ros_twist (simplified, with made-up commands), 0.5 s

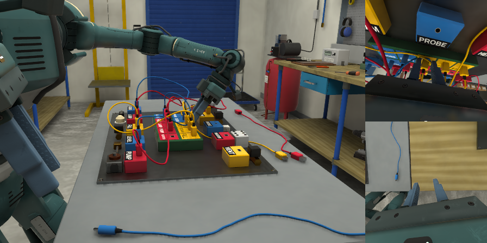R 330 -401 203, 38 18 -91, 42 -91 0, 36. L 419 331 66, -56 -14 -82, 24 -97 0, 25. Base. Camera 493 -677 336, -10 96 -27, 99 11 0

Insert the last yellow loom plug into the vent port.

right_twist: {linear: {x: 0.000, y: 0.000, z: 0.000}, angular: {x: 0.00, y: 0.00, z: 0.00}}
right_gripper: {position: 0.036}
left_twist: {linear: {x: -0.002, y: -0.002, z: 0.169}, angular: {x: 0.08, y: -0.36, z: -0.15}}
left_gripper: {position: 0.025}
cmd_vel: {linear: {x: 0.000, y: 0.000}, angular: {z: 0.000}}
